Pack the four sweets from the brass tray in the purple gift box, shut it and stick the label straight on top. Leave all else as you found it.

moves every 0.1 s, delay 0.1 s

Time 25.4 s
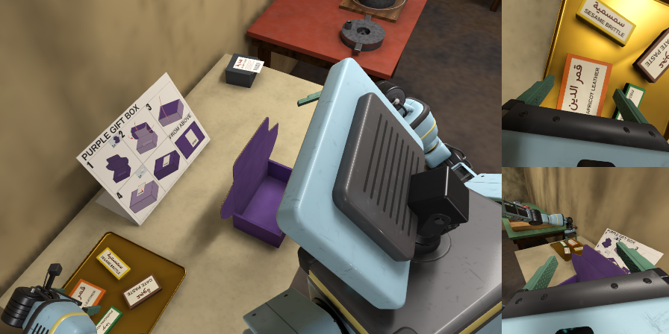C553 R538676418406514468465463586110e644720416 L384770337515592536592500462110e445707287

hold
hold
L501500500500500500496
hold
L500500500500500500496
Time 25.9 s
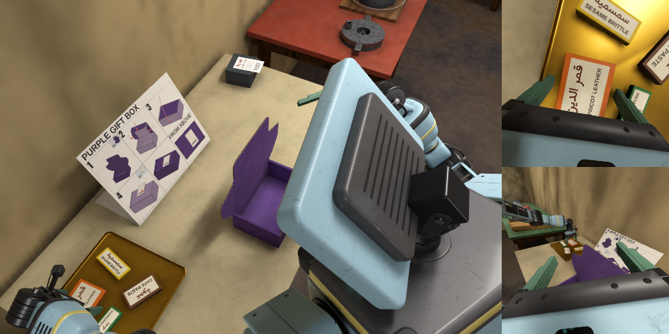C553 R538676418406514468465463586110e644720416 L384773338515592536592500462109e446707289

L499500500500500500496
L500500500
L500500500500500500496
hold
L500500500500500500496
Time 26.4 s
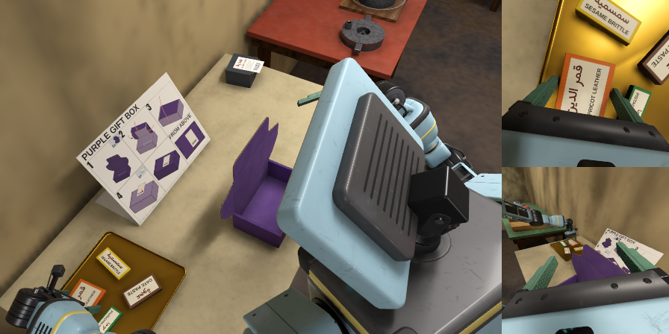C553 R538676418406514468465463586110e644720416 L384773338515592536593500462098e446707289

hold
L500500500500500500496
hold
L500500500500500500496
hold
L500500500500500500496
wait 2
L500482498500500500505
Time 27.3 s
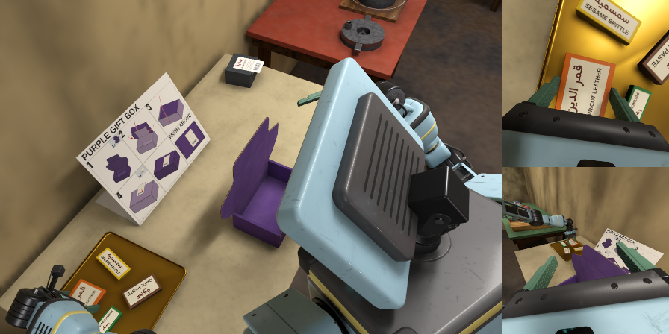C553 R538676418406514468465463586110e644720416 L384773338515592536593500462090e446707289

L502465498
L512465500e501501470
L525476504
L534483506
L543488510
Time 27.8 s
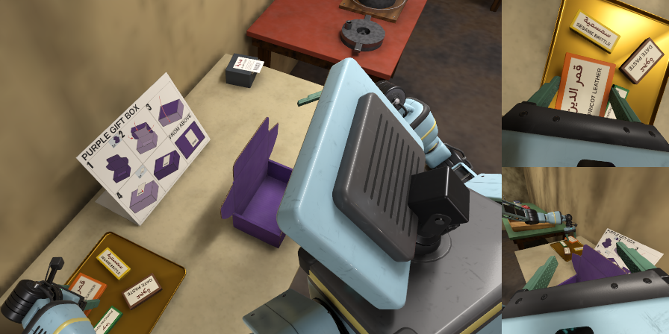C553 R538676418406514468465463586110e644720415 L389760338514592536593500462089e446708276

L550492512500501499500
L553494513
L553494513501501499500e507503479
L553493513e507504484
L552493513
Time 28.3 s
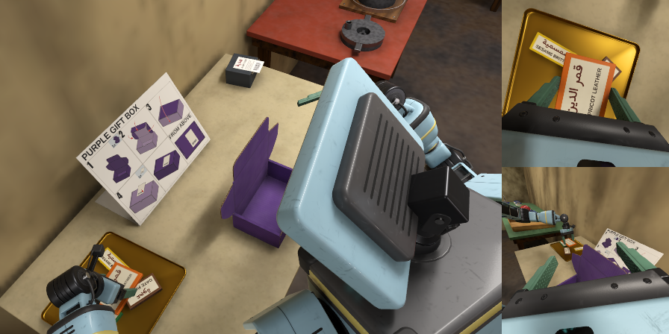C553 R538676418406514468465463586110e644720416 L416756345515592536592500461089e450709261

L551493513500501500500
L552494513
L552494513501501499500
L553494513
L553494513500501499500
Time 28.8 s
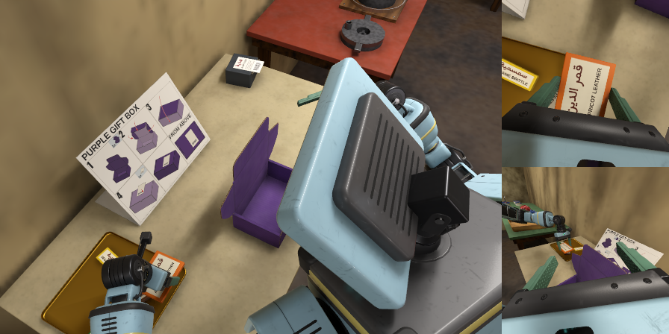C553 R538676418406514468465463586110e644720415 L444753352515592536592500460089e452711257

L552494513e505518516
L552493514500501500500
L552493514
L551493514500501500500
L551495516500501499500
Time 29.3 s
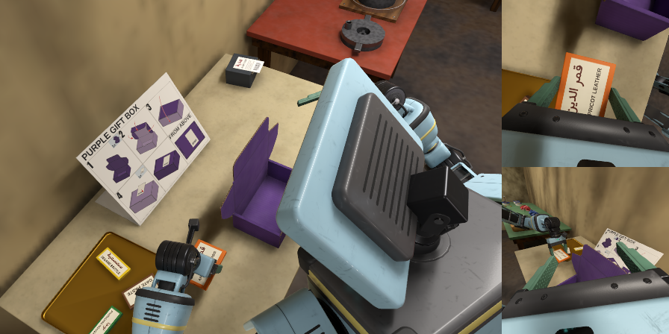C553 R538676418406514468465463586110e643720416 L473749359516592535591500459089e455720266

L550495520500501499500
L548495524
L544495529500502500500e521520550
L541497535e524517553
L536498539
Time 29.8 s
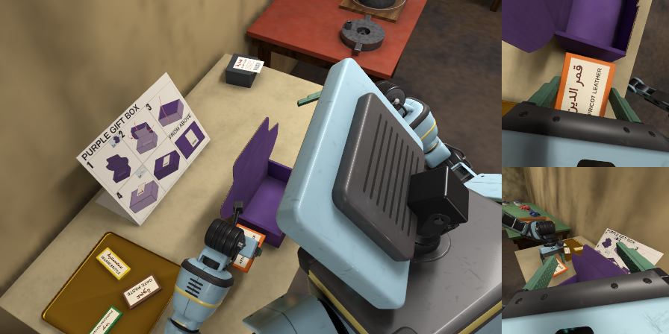C553 R538676418406514468465463586110e644720416 L500747371517592535590500457089e463732290

L531499543500501500500e518501551
L526498547501502500500e511490549
L522499549e513488545
L519500550
L518501550501501499500
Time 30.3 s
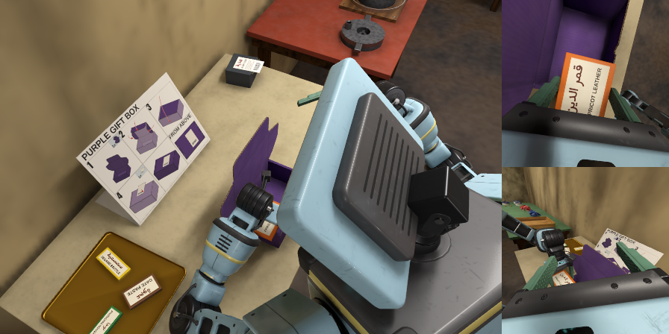C553 R538676418406514468465463586110e644720416 L516747396517592535589500455089e472731317

L517501550500502500500
L514502545
L510507532
L506511518
L502510507501500499500
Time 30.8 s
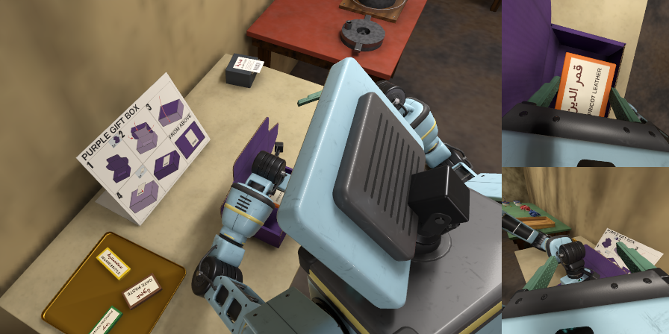C553 R538676418406514468465463586110e644720415 L524749420518592534589500453089e484725336

L500507502
hold
hold
hold
L499515500
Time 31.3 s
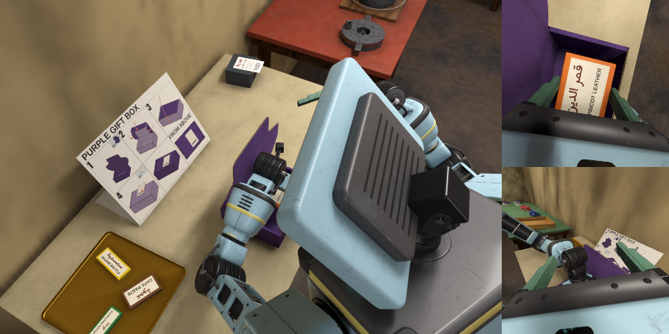C553 R538676418406514468465463586110e644720415 L525752422518592534589500453089e485726337

L498530502
L499539503
L502539504e510512494
L503531504e510510496
L502521503500500500512
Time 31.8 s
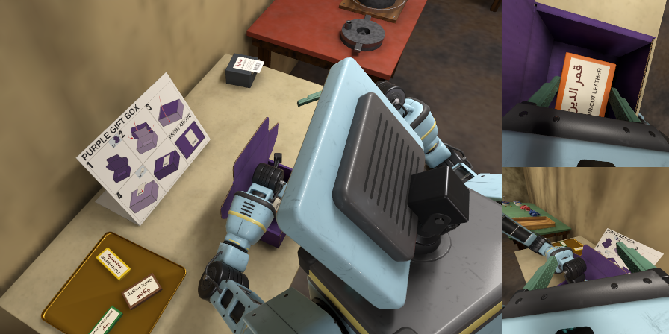C553 R538676418406514468465463586110e644720415 L525767423519592534588499453089e488730334

L500510501
hold
hold
L500500500
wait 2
L499481498
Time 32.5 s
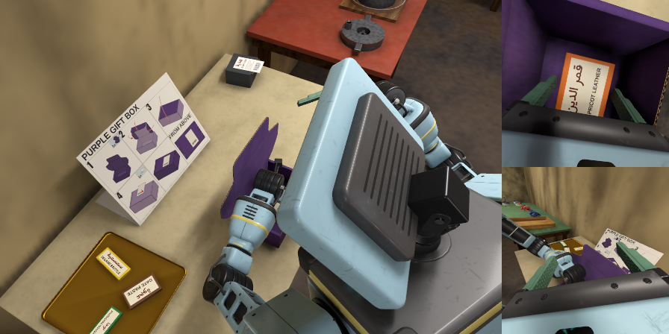C553 R538676418406514468465463586110e644720416 L525773424519592534588499453101e489731333

L497462495
L495452489502500500500
L494452483504500498496
L491457473507501496500e479504478
L489464464511501494496
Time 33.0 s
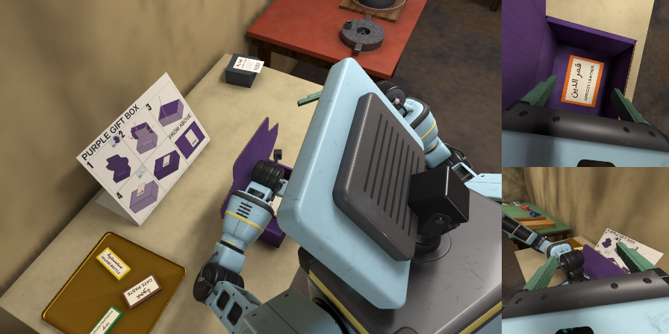C553 R538676418406514468465463586110e644720415 L524754420519591537589500453097e483728332

L488471457513500492500
L488474454514500491496
L486477454514501492500
L482480454513501493496
L475484456511502494500
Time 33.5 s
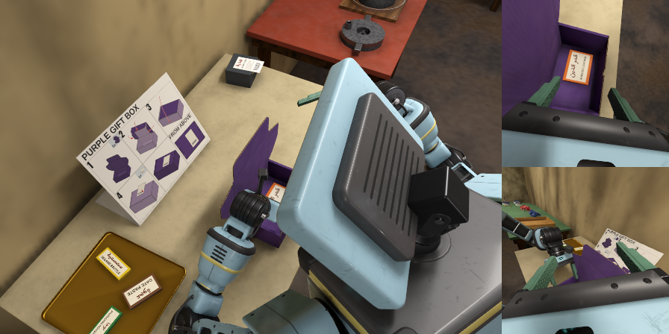C553 R538676418406514468465463586110e644720415 L517738397531576558588500452089e470734306

L468489458508503496496
L462496462505505498500
L457503467501506500497
L453509473498506503500
L451513477496506504500
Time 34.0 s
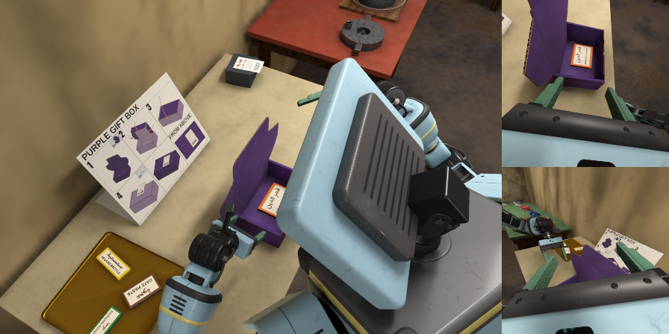C553 R538676418406514468465463586110e644720415 L499733375539566564584501446078e457725271

L450515480494507505500
L449516481493507506500e492479486
L449516480493507506500
L449516480493507506500
L449517481493507506500
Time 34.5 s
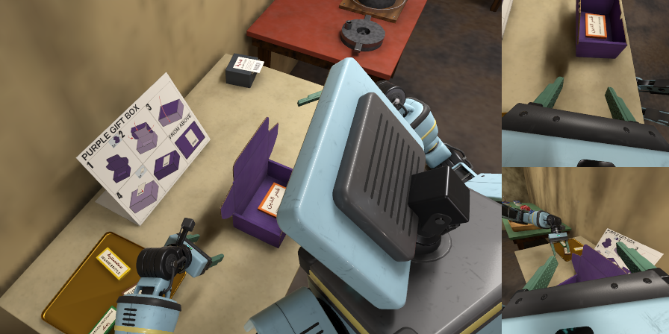C553 R538676418406514468465463586110e644719415 L475740364540575553578503437078e451710259

L449516481493507506500
L449516481493507506500
L449516481493507506500
L449517480493506507500
L451516481494506507500
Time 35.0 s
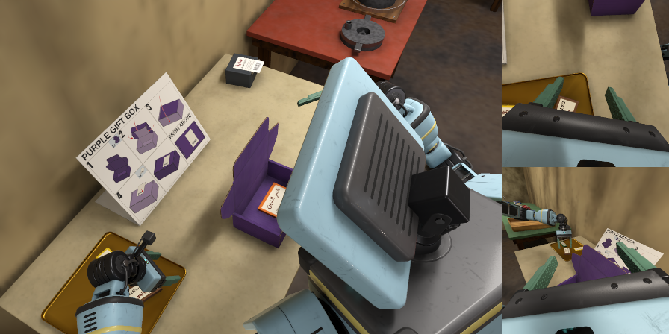C553 R538676418406514468465463586110e644720415 L444749352538586536567501426078e449706260

L460513485495505505500
L472509490496504504500
L483506494497503503500
L490503496
L495501499499500501500
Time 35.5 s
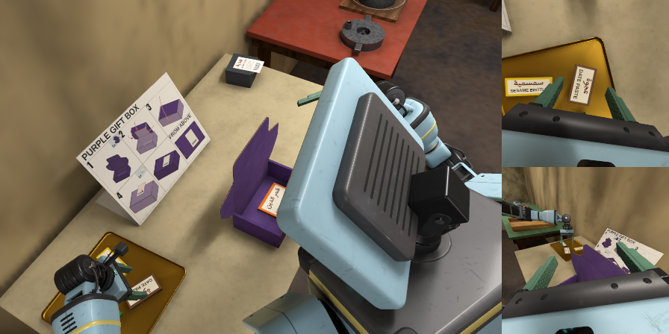C553 R538676418406514468465463586110e644719415 L425755345533591525560500420078e447705266

hold
hold
hold
L504513502
L508527505
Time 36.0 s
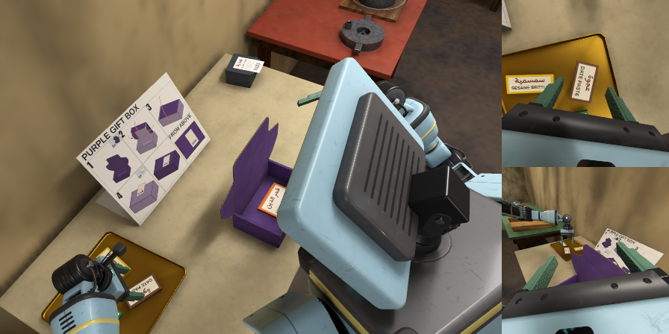C553 R538676418406514468465463586110e644719415 L423756345532591524560500420078e447705266

L509532506
L506528504
L504523503
L503518502
L502510501
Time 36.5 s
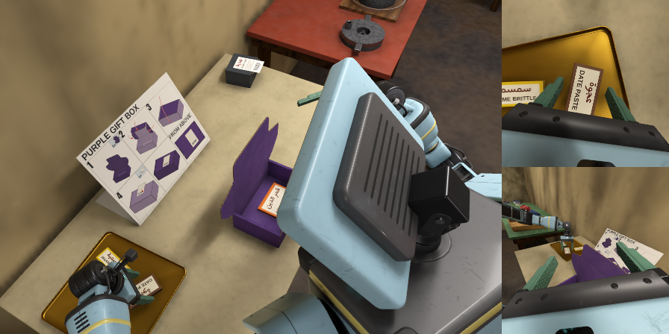C553 R538676418406514468465463586110e644720415 L427770347533591524560500420078e449712269

hold
L500500500
L500500500500500500496
hold
L500500500500500500496
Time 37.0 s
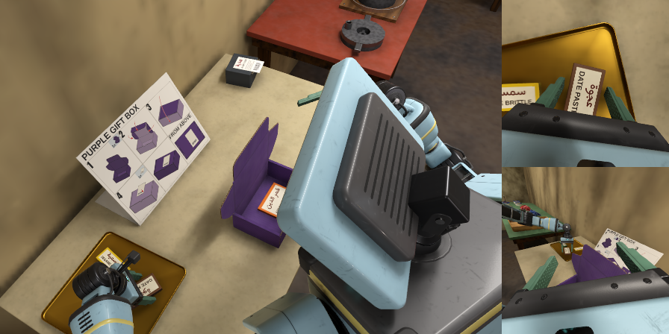C553 R538676418406514468465463586110e644719415 L427773347532591524560500420074e450713269

hold
L500500500500500500496
hold
L500500500500500500496
hold
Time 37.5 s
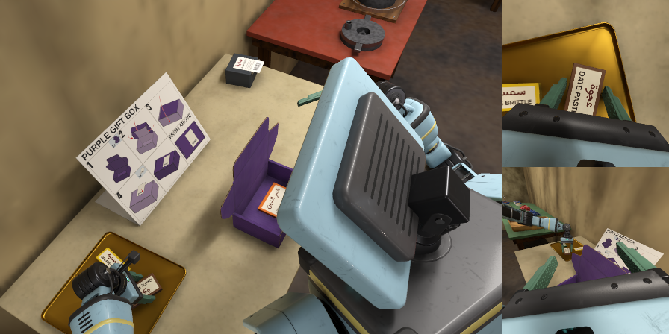C553 R538676418406514468465463586110e644720415 L427773347532591524560500420063e450713269

L500500500500500500496
hold
L500500500500500500496
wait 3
L499481499500500500496
L501463499
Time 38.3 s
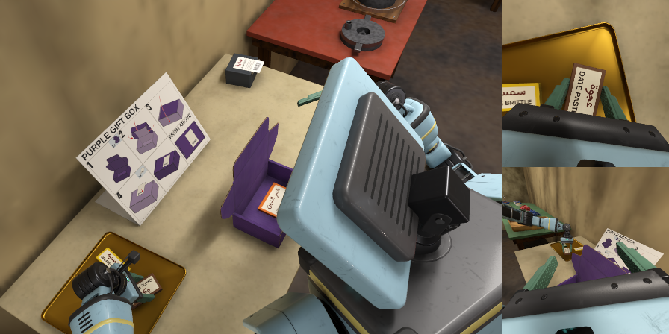C553 R538676418406514468465463586110e644720415 L427773347533591524560500420057e450713269

L515461505500498500500e496489491
L534472512500496500500
L545482517500495500500
L548488519500494499500
L551492519500494499500
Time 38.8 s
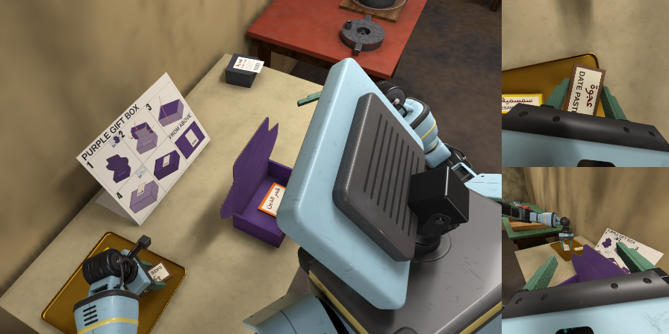C553 R538676418406514468465463586110e644720416 L440757352530592526564500423057e448708265

L551492519500494499500
L551492520500495499500
L551492519500495500500
L550491520501494500500
L550492519500494499500e510522526
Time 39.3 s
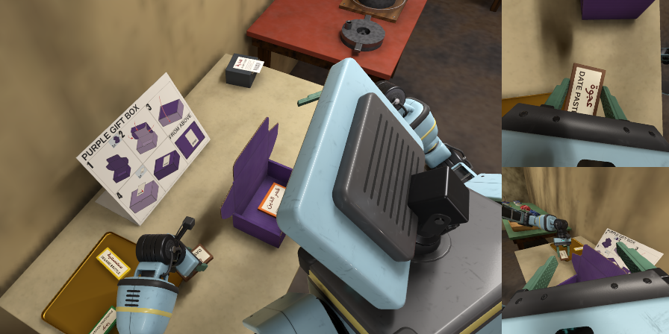C553 R538676418406514468465463586110e644720416 L468753362528592529572500431057e450715271

L551492519500494499500e513523531
L551492519500494500500e514521535
L549491521500494500500e516519539
L548493523500495500500e520519544
L545494529500495500500
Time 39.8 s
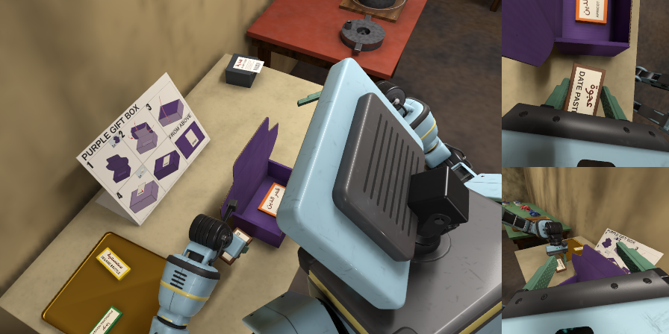C553 R538676418406514468465463586110e644720416 L495748373525591532580500440057e457726288

L542495534500495500500
L535496540500495500500
L529498545500496500500
L523500549500496500500
L518501552501496500500
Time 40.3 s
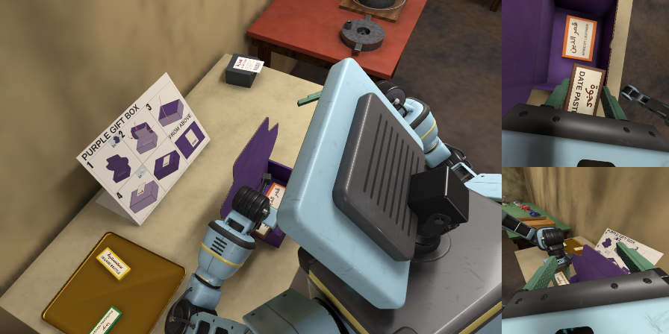C553 R538676418406514468465463586110e644720416 L516746394521592534585500447057e471731315

L514501553501497500500
L512502550501497500500
L510507539
L506511524
L502511511
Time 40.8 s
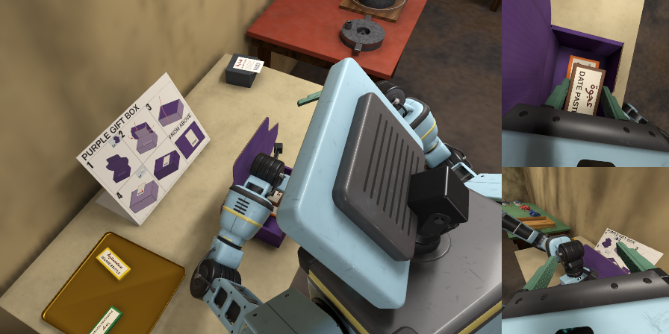C553 R538676418406514468465463586110e644720416 L524748420519592535588500452057e483726335

L499509503
L499505501
L499501500500499500500
hold
hold
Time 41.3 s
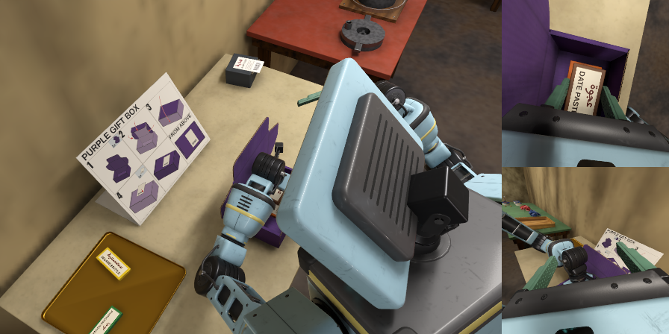C553 R538676418406514468465463586110e644720416 L525752423519591536588500453057e485726336

L501513502e506505498
L502526505e509509497
L503533505
L502534505500500500500
L502527504
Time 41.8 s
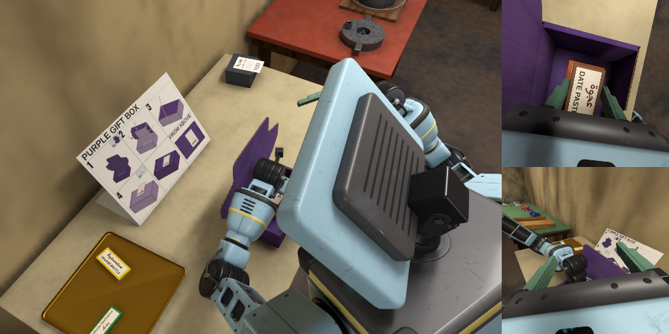C553 R538677418406514468465463586110e644720416 L525761424519591536588500453057e487729335

L501519502500500500512
L500508501
hold
hold
hold
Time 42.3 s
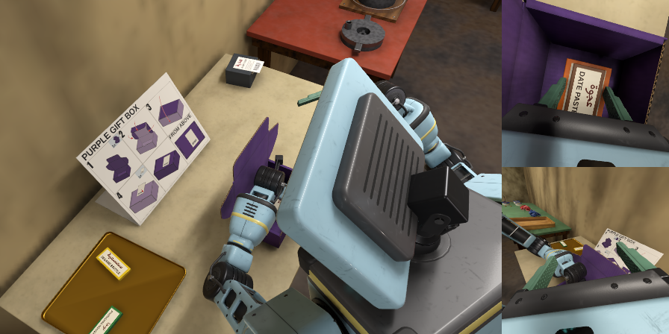C553 R538676418406514468465463586110e644720416 L526770426519591536588500453069e489731334

hold
L499483498
L497465494
L494457487502499499500
L491460479503497498500e484501487
L487471468506494498500
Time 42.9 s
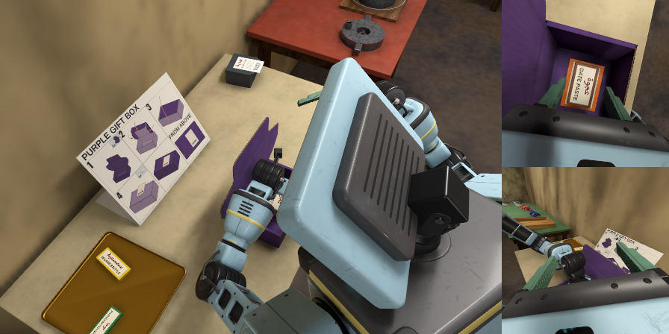C553 R538676418406514468465463586110e644720416 L524755421519590538589500454069e485729334

L484483459509492497497
L483491454510492496500
L482493453510492496500
L479495455510490496500
L475496457509489496500
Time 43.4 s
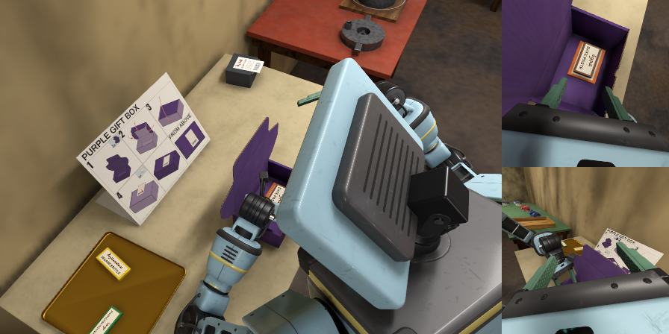C553 R538676418406514468465463586110e644720416 L515747398518581556595502468066e474736310

L468498460508488497500
L462499464506487497500
L457501471504485497500
L452503477502484498500
L449504484499485499500
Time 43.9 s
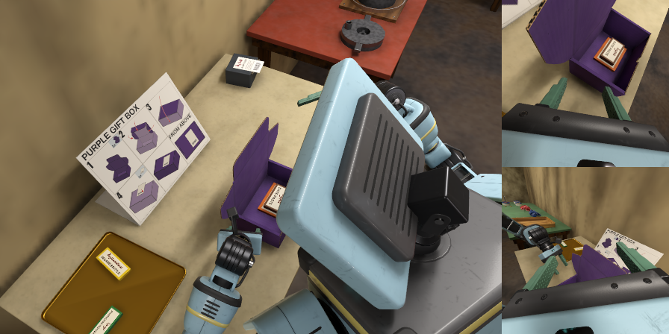C553 R538676418406514468465463586110e644720416 L495746379506573569600498493066e466735277

L446505489497484499500
L445507492497484499500
L446507493497484499500
L446506493497484499500
L446506493496484499500
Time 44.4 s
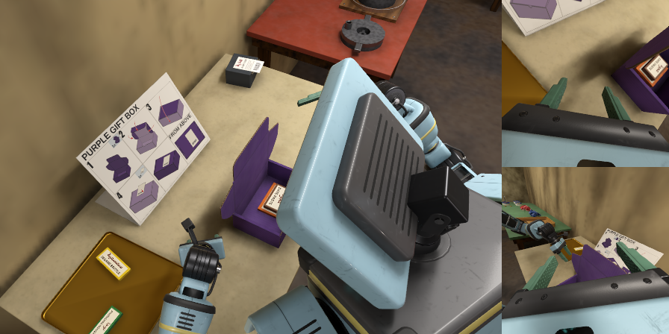C553 R538676418406514468465463586110e644720416 L466749374488576564597496523066e461728265

L446506493496484500500
L446506493497484500500
L446506492497484499500
L446506492496484499500
L447506493496485499500
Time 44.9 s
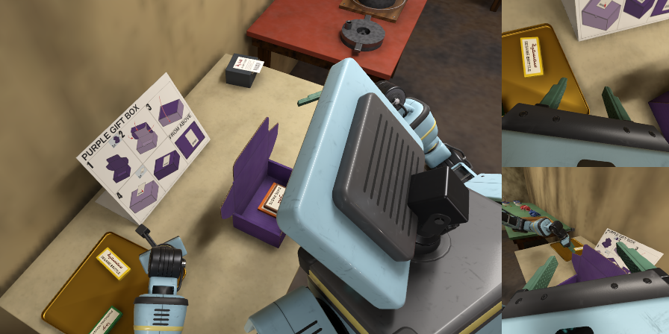C553 R538676418406514468465463586110e644720416 L436752369472580553586497551066e459724264

L448506493497485499500
L448506492497484499500
L450506492497485500500
L461504494497488500500
L474503496498492500500
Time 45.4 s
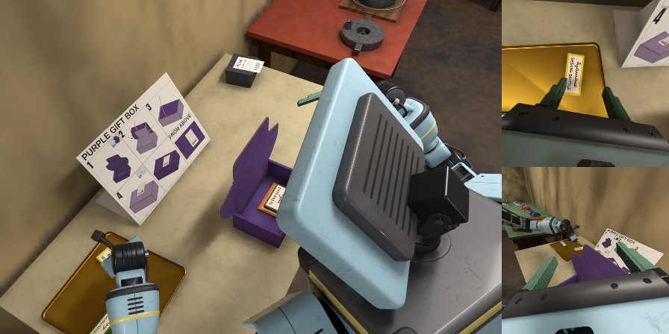C553 R538676418406514468465463586110e644720416 L408755365460583539568499573066e456723271

L484502498499495500500
L491501499
L496500500500499500500
hold
hold
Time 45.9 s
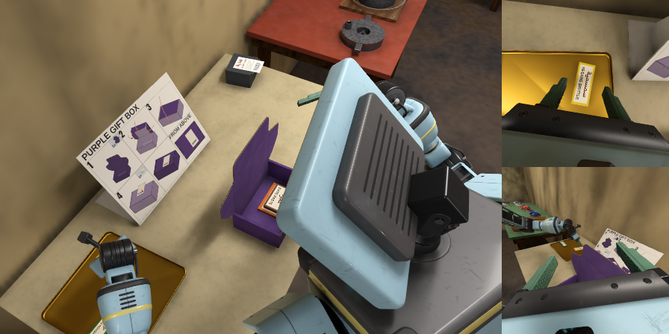C553 R538676418406514468465463586110e644720416 L402756364458584535563499577066e455722275

L496513504
L491525507
L491529508
L492526507500499501500
L495524505
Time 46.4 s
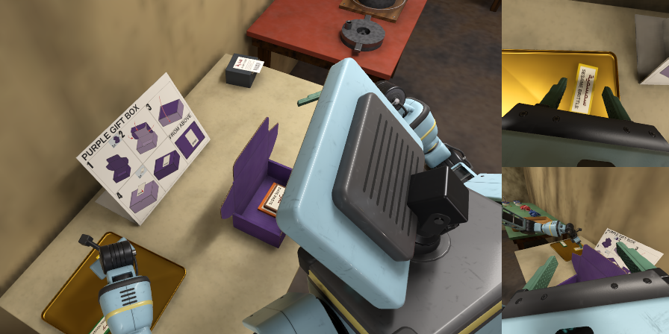C553 R538676418406514468465463586110e644720416 L398766367458584534563500578066e456725279

L496518503
L498509501
L499503501
hold
L500500500500500500496
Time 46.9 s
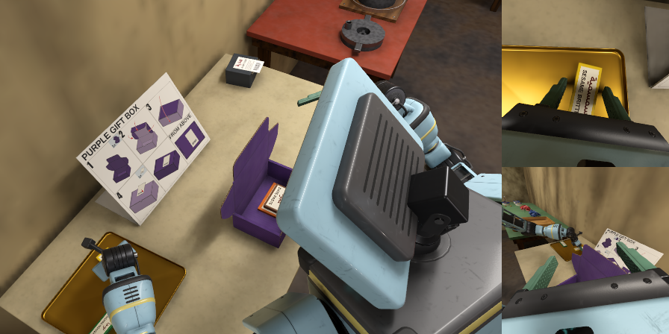C553 R538676418406514468465463586110e644720416 L397772368457584534563500578066e458727282

hold
L500500500500500500496
hold
L500500500500500500496
hold
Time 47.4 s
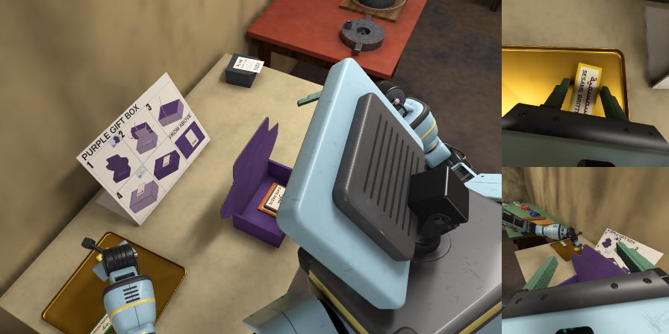C553 R538676418406514468465463586110e644720416 L397772368457584534563500578054e458727282

L500500500500500500496
hold
L500500500500500500496
hold
L500500500500500500496
